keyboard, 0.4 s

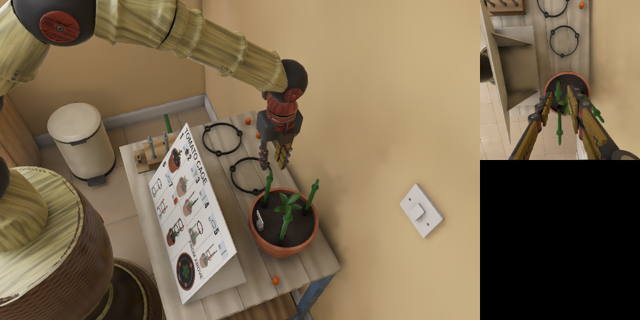R 116 810 569, 1 100 1, 94 -1 34, 32. Base. Camera 1838, 3 82 57, 100 -4 0

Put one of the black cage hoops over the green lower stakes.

> a15 f66 w54 q6
